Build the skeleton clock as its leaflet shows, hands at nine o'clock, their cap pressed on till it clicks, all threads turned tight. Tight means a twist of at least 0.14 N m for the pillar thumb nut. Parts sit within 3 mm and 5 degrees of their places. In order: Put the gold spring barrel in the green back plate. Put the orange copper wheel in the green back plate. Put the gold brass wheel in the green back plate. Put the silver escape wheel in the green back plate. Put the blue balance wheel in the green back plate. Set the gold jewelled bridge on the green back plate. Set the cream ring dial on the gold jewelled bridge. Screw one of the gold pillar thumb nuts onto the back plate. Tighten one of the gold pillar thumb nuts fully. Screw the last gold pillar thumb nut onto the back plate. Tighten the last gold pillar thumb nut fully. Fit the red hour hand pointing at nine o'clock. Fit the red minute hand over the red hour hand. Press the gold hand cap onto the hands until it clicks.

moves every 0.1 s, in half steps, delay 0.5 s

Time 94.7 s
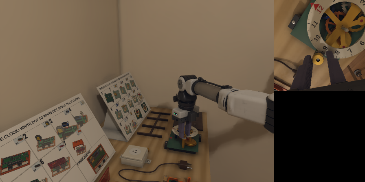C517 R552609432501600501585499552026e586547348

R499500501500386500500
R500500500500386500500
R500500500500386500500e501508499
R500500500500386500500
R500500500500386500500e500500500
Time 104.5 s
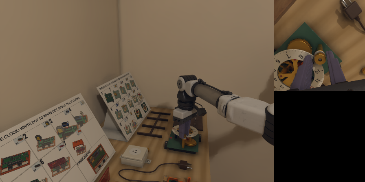C517 R552609432501600501433501425026e587554348

R500502500500386500500
R500502500500386500500e503514500
R500502500500386500500
R500500500500388500500e501514504
R500500500500394500500
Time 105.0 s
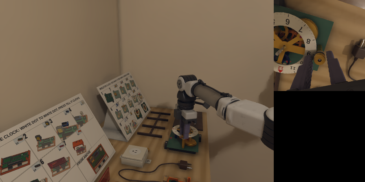C517 R552609432501600500529500404026e587558349

R500500500500432500500
R500500500500474500500
hold
hold
R500500500500500500486
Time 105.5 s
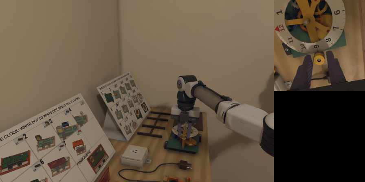C517 R552609432501600500597499476026e587562350

hold
hold
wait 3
R501500501500508500500
R503500500500546500500e499488496
R503500500500588500490
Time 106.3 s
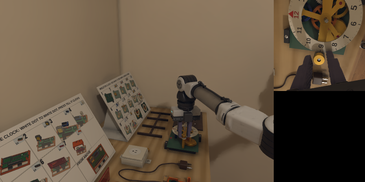C517 R551609431501600500600499506026e588563350

R503500500500608500500e498480493
R503500500500614500500
R503500500500614500500
R503500500499614499500e497482497
R504500501499614499500
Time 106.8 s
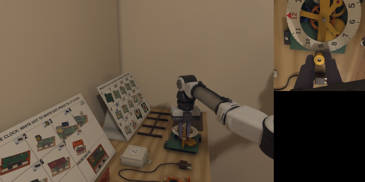C517 R551609431501600500599499485018e587562350

R504500501499616499500e499482496
R504500501501616499500
R503500500501614499500
R503500500499614499500e499486499
R503500500499614499500
